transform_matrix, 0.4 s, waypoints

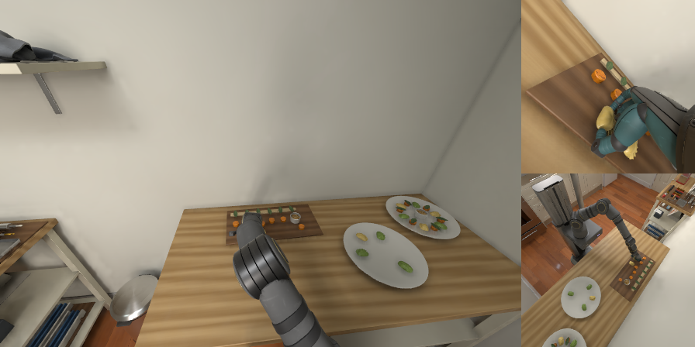R 608 151 9, 0 0 -100, 100 1 0, 24, tips 13 14 91, 13 64 91, 5 37 59. Base. Camera 29 151 688, 85 -8 -52, -9 -100 0
matrix: -0.007 1.000 -0.002 0.608 1.000 0.007 -0.001 0.151 -0.001 -0.002 -1.000 0.009; gripper: 0.024; thumb: 0.013 0.014 0.091; index: 0.013 0.064 0.091; middle: 0.005 0.037 0.059
base: 0.000 0.000 0.000

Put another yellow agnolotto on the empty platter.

matrix: 0.060 0.998 -0.001 0.597 0.998 -0.060 -0.002 0.101 -0.002 -0.001 -1.000 0.048; gripper: 0.022; thumb: 0.013 0.016 0.091; index: 0.013 0.063 0.091; middle: 0.005 0.036 0.059
